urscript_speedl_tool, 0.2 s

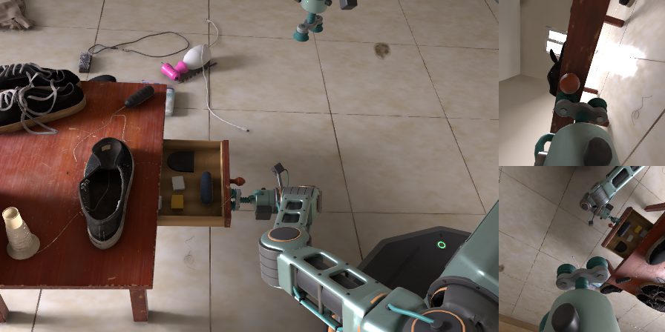R 185 648 936, 0 100 0, -67 0 -74, 40. L 54 1027 782, -100 -2 -6, -2 100 0, 0. Camera 1208, 7 75 65, 100 -10 0

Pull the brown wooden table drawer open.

speedl(in_tool([0.000, -0.001, 0.000, 0.00, 0.00, 0.00]), a=5) # right
rq_move(0) # right
speedl(in_tool([-0.002, 0.000, -0.006, 0.00, 0.00, 0.00]), a=5) # left
rq_move(0) # left
